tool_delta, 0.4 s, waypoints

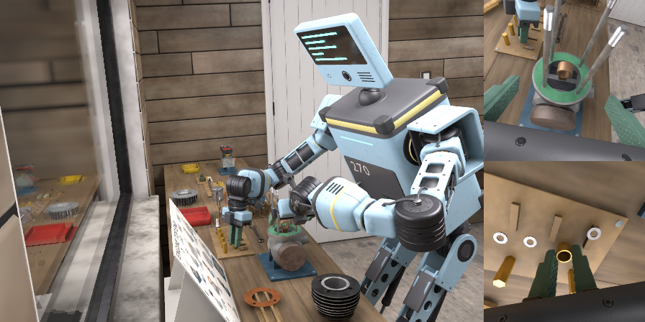R -62 640 1476, -13 99 -11, 66 0 -75, 19. L 121 484 1273, -16 62 77, 98 1 19, 110. Base. Camera 672, -1 23 97, 100 6 0

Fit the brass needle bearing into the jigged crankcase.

R498504480496500506481 L500500500
